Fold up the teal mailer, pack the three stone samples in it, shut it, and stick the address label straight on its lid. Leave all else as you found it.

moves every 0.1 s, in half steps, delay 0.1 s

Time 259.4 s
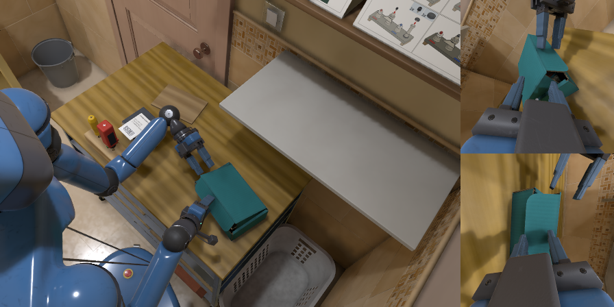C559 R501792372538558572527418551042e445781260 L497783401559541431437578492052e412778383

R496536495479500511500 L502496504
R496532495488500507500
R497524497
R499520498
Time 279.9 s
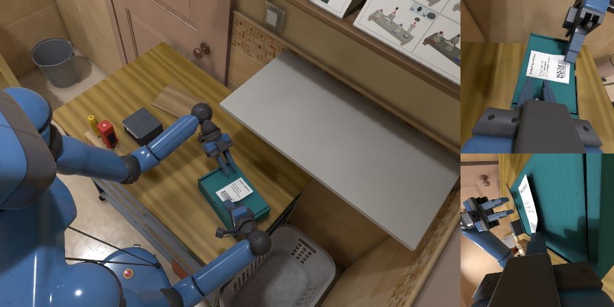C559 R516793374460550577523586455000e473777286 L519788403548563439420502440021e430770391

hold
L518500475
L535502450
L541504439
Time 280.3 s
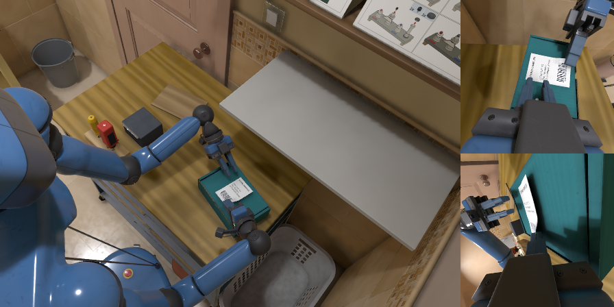C559 R515793375460550577523586455000e473777286 L522788399548563439420502440021e431770390

L538508442
L529514457
L519520472
R498500501 L508524488
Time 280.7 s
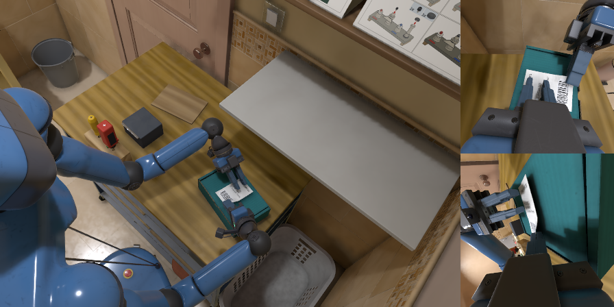C559 R516793374460550577523586455000e473777286 L529791388547563439420502440021e433770386

R498500501500500500514 L501524497
R498496501 L498514501
R500494500 L497514499
R500494500 L497516499
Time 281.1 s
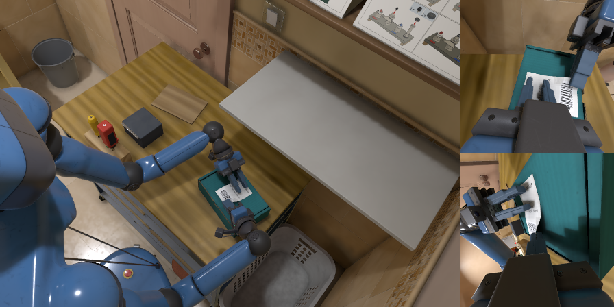C559 R515793374461551577523586455000e473777286 L530793388548562439420503440020e433770385

hold
hold
hold
R503502501
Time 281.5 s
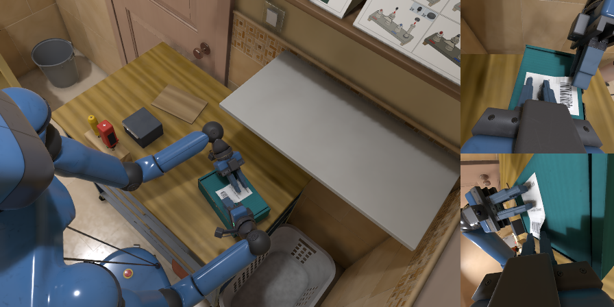C559 R515792374460550577524586455014e473777286 L530793387548562438420503440021e433770385

hold
hold
hold
hold
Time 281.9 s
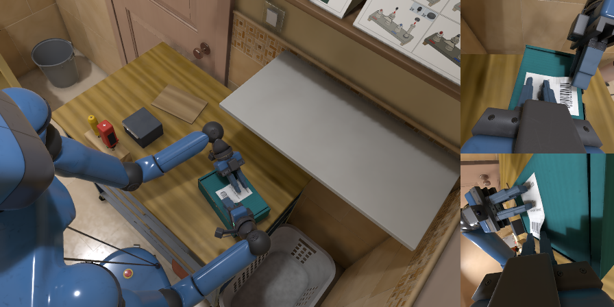C559 R515792374460550577523586455014e473777286 L530793387548562438420503440021e433770385

hold
R505502502
R506502504
hold
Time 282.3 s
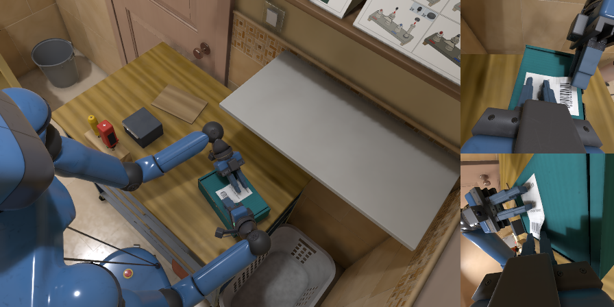C559 R515792374460550577523586455014e473777286 L530793387548562438420503440021e433770385

hold
hold
R509496485
R519492468 L498512501
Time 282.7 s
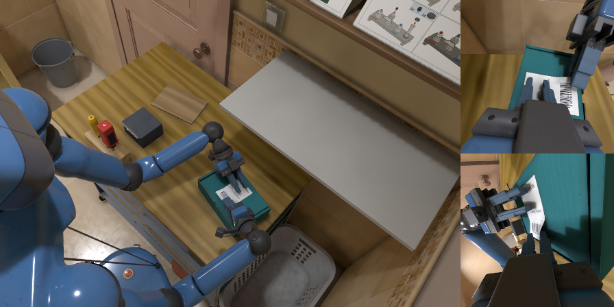C559 R516792374460550577523586455014e474777286 L530793387548562438420503440021e433770385

R528484453 L497500497
R530476444500500500536 L492486492
R525468441 L477476482
R516460441 L458480472
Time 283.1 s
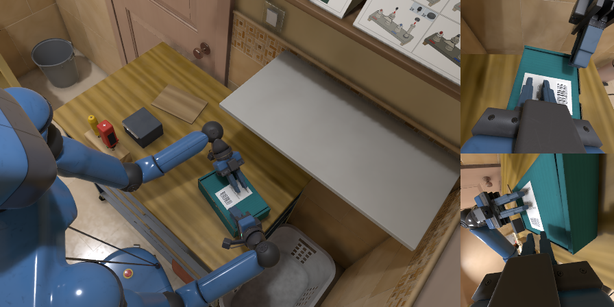C559 R522788363461550577523586455017e475777284 L529792386548563439420502440021e433771384

R512454442 L448494466
R511456445 L451510467
R512466456 L472520480
R511476469 L492524492
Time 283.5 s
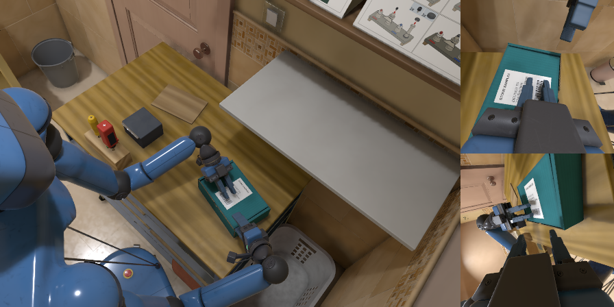C559 R524778351461550577524586455050e477777281 L518792379548563439420503440021e424776379

R506488484 L500524500
L501518502
L498516501
hold
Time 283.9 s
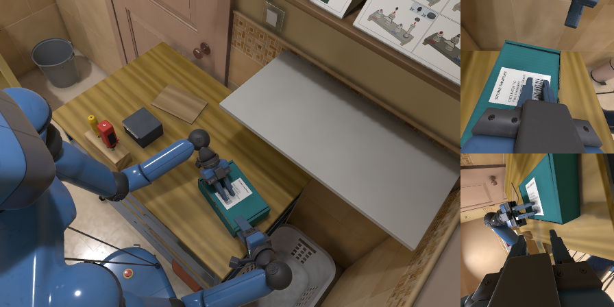C559 R525776348461550577524586456050e478776280 L518794379548562439420503440021e422776378

hold
hold
hold
hold
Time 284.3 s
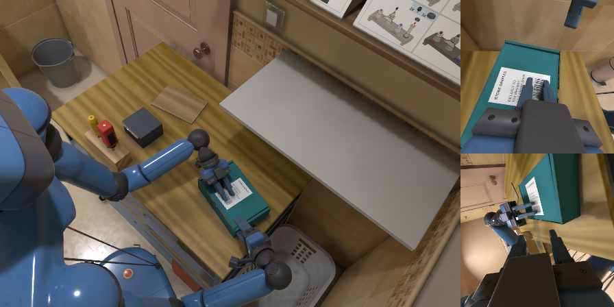C559 R525776348461550577524586456050e478776280 L518794379548562438420503440021e422776378

L497482503
L492452508502498504530
L479444527503498501500
L459462546504498500500
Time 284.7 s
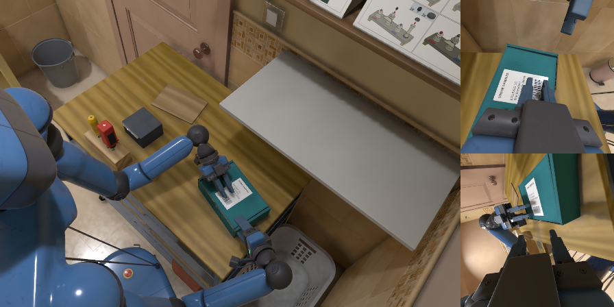C559 R526776348460550577523586455050e478776280 L517788381548563439420503440021e423776379

L448478557506496499500
L446490562508494499500
L448494561510492498500
L448494561511492500500
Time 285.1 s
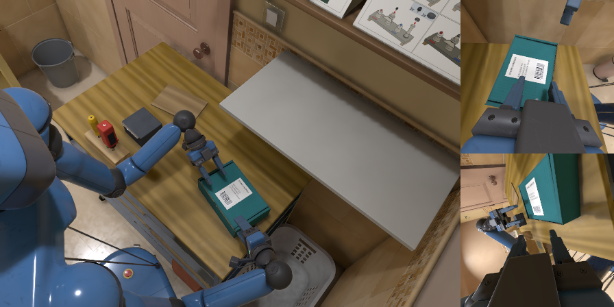C559 R525776348460550577524586456050e478776280 L506783394551566445423506437051e419777381

R500500500 L448494561511494500500
L449494559510494498500
L458496549508494499500
L470496537509494501500
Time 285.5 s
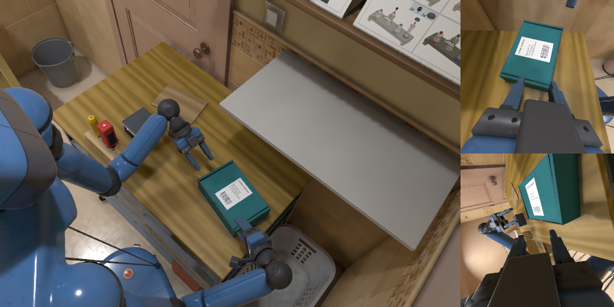C559 R526776348460550577523586456050e478776280 L494782407555569453427513433051e414777383

L486498519
hold
hold
L500500500
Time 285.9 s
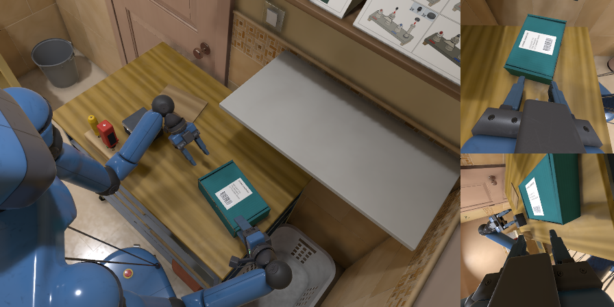C559 R525776348460550577523586456050e478776280 L492781410555571456428514432051e413778383

hold
hold
hold
L498500501
hold
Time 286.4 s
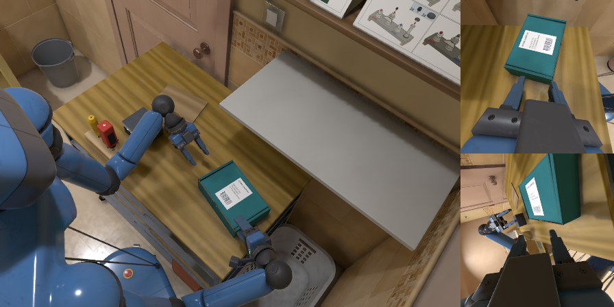C559 R525776348460550577523586455050e478776280 L492782410555571456428514432051e413778383

hold
hold
hold
hold
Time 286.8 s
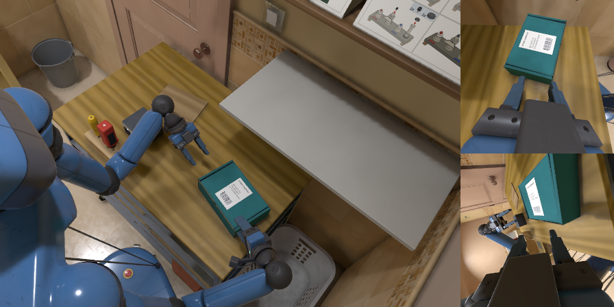C559 R525776348460550577523586455050e478776280 L491782411555571456428514432051e413778383

hold
hold
hold
hold
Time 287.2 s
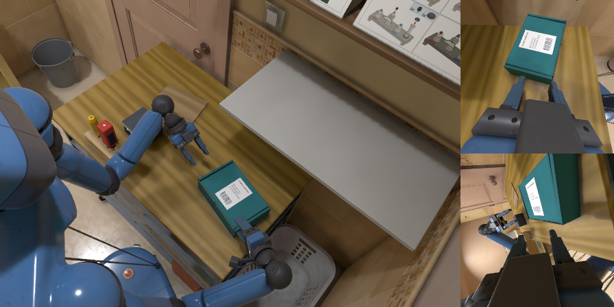C559 R525776348460550577523586455050e478776280 L491782411555571456428514432051e413778383

done
